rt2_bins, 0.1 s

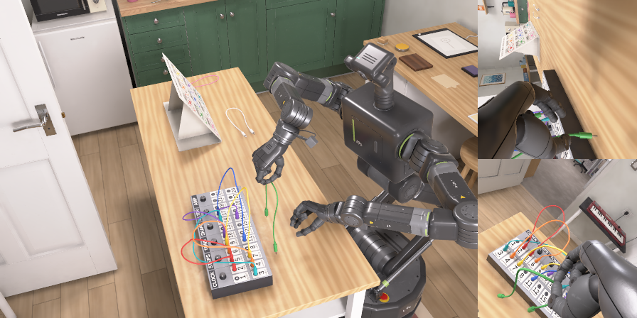R 569 80 287, 0 1 -100, 100 -2 0, 0, tips 18 40 107, 19 52 108, 6 45 62, -10 43 56, -22 42 51. L 501 134 94, 71 -21 -67, 28 96 0, 24, tips 15 -27 124, 24 -66 125, 6 -66 125, -10 -41 66, -21 -39 59. Base. Camera 1099 955 1213, -35 -70 -63, -87 49 -6

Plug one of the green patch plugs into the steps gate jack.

0 128 128 128 128 128 128 255 128 128 128 128 128 128 128 128 128 128 128 128 128 128 128 134 125 123 137 124 128 190 128 128 128 128 128 128 128 128 128 128 128 128 128 128 128 128 128 128
